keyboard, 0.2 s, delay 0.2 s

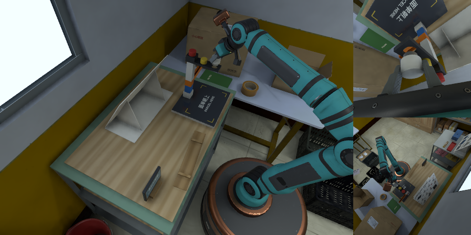R 213 618 869, -29 86 42, -83 -1 -55, 42. Base. Camera 959, 3 78 63, 100 -4 0

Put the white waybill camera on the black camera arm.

> f9 s1 x10
